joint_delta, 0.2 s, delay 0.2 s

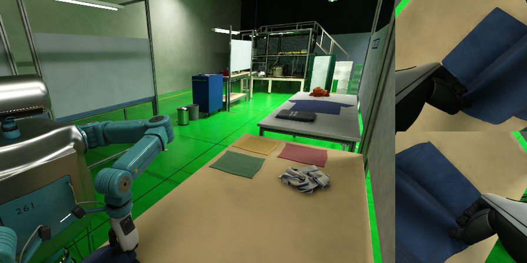R joints 109 41 -101 110 92 -82 68, 432 -154 923, -57 -1 -82, 82 1 -57, 1, tips 18 32 125, 21 48 125, 4 46 124. L joints 109 23 -101 103 94 -80 80, 428 54 923, -57 -1 -82, -82 -2 57, 2, tips 15 -31 125, 22 -48 125, 4 -48 126. Torso joints 247. Base. Camera 880 -196 1435, -52 79 -34, 84 54 -3

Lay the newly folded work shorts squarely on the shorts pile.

R469451485371506522419499t502542480i496474485m501491494 L458469494376498509407498t506458479i495526485m501513492 T502
